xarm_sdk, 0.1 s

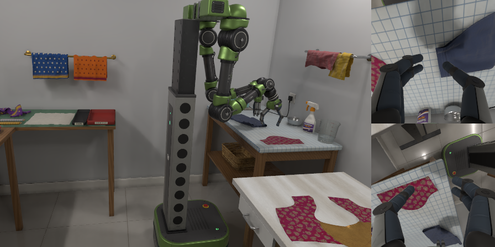R 410 -148 1003, -5 0 -100, -97 24 5, 75, tips 0 -47 145, 12 45 146, -12 45 147. L 489 210 966, -1 1 -100, 24 97 1, 38, tips 0 28 145, 12 -28 146, -12 -27 146. Base. Camera -485 -1635 1478, 23 93 -30, 97 -22 6
right.set_servo_cartesian([409.8, -147.6, 1003.2, 177.2, -0.9, -103.8])
right.set_gripper_position(502)
right.move_thumb(0.0, -46.8, 145.5)
right.move_index(11.5, 44.8, 146.5)
right.move_middle(-11.5, 44.8, 146.7)
left.set_servo_cartesian([489.4, 209.8, 966.0, 179.6, -0.9, 166.3])
left.set_gripper_position(257)
left.move_thumb(0.0, 27.6, 145.1)
left.move_index(11.5, -27.9, 146.2)
left.move_middle(-11.5, -27.5, 146.5)
base.move(0.0, 0.0, 0.0)

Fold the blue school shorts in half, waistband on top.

right.set_servo_cartesian([409.9, -147.6, 1003.1, 177.1, -0.9, -103.8])
right.set_gripper_position(507)
right.move_thumb(0.0, -47.1, 145.4)
right.move_index(11.5, 45.3, 146.5)
right.move_middle(-11.5, 45.3, 146.7)
left.set_servo_cartesian([511.2, 222.7, 953.4, 179.2, -0.7, 172.5])
left.set_gripper_position(281)
left.move_thumb(0.0, 30.4, 145.6)
left.move_index(11.5, -29.0, 146.7)
left.move_middle(-11.5, -29.3, 147.0)
base.move(0.0, -0.1, 0.0)
